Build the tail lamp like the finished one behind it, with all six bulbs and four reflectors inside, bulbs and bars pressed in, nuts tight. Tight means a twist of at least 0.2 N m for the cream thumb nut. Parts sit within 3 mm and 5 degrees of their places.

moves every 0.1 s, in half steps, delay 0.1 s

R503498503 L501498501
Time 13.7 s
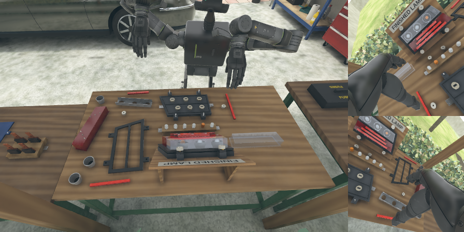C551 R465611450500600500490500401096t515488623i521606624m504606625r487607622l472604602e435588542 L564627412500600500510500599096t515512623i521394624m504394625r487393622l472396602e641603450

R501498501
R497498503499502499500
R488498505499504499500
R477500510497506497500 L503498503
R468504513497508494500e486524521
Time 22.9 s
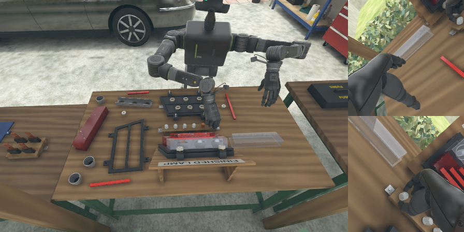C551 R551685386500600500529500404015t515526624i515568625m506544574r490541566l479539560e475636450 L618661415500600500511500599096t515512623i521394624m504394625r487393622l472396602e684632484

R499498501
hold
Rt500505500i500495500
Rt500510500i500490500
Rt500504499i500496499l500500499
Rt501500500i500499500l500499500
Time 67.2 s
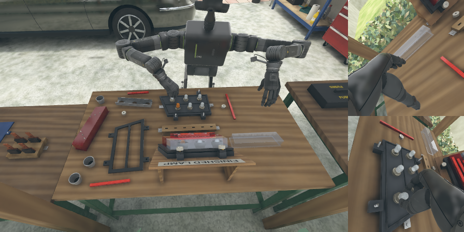C551 R497681437499600500588501453007t515531624i515561625m507545563r490542556l478542551e421639501 L618661415500600500511500599096t515512623i521394624m504394625r487393622l472396602e684631484

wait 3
Rt500507498i501493498
Rt500499500i500499500
R499498501i500501500
Rt500499500i500502500
Rt500498500i500502500
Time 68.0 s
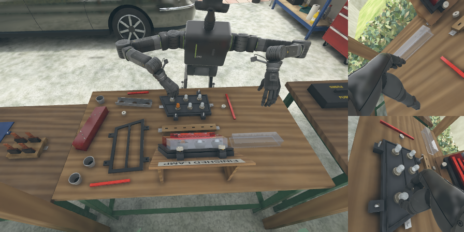C551 R497681437499600500588501453009t515529624i515562626m507545563r490542556l478542551e421640501 L618661415500600500511500599096t515512623i521394624m504394625r487393622l472396602e684631484

Rt500497500i500503500
Rt500496500i500503500
Rt500498500i500504500m500500502r500499502l500499501
Rm500498504r500499504l500498504
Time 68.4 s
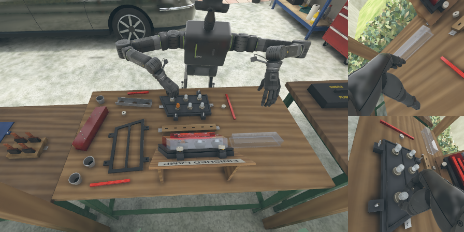C551 R497681437499600500588501453014t515526624i515565626m507545563r490542556l478542551e421640502 L618661415500600500511500599096t515512623i521394624m504394625r487393622l472396602e684631484

Rm500498508l501497504
Rm500499507r500499506l501499505
Rm500500506r500499505
Rm499501503r500499504l500500503
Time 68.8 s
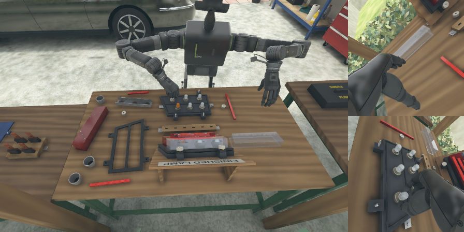C551 R497681437499600500588501453015t515526624i515568626m507543571r490540562l479539556e421640502 L618661415500600500511500599096t515512623i521394624m504394625r487393622l472396602e684631484

Rm499500502l500499502
Rm500500502r500500502l500500502
R500496503
R500484503
R500470503
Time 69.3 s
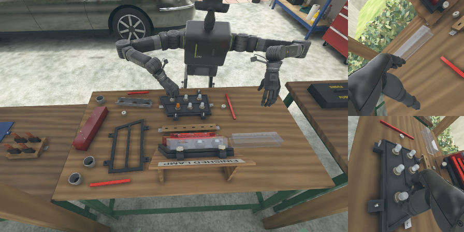C551 R497681437499600500588501453015t515526624i516568626m507543574r490540566l478539559e421639502 L618661415500600500511500599096t515512623i521394624m504394625r487393622l472396602e684631484

R501462501
R501462501
R501472501
hold
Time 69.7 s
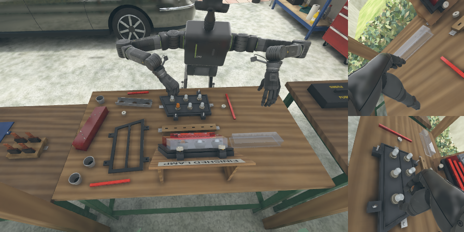C551 R497674437499600500588501453015t515526624i516568626m507543574r490540566l478540559e422638501 L618661415500600500511500599096t515512623i521394624m504394625r487393622l472396602e684631484

R499498501
hold
hold
R500498503t504501501i499503500m500500501
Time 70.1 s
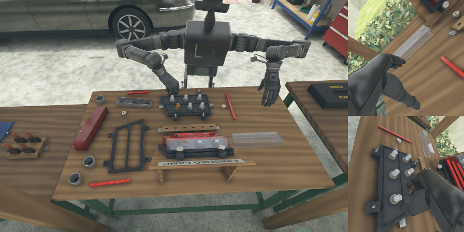C551 R497674436499600500588501453015t515526624i516568626m507543574r490540566l478540559e422638501 L618661415500600500511500599096t515512623i521394624m504394625r487393622l472396602e684631484

Rt528515498i500519500m499501514r500499505l500500501
Rt547534485i501550491m497530546r498509535l500500517
Rt547552468i505562479m495582544r493551554l492521541
Rt521559457i510550476m499602515r492596532l483564537
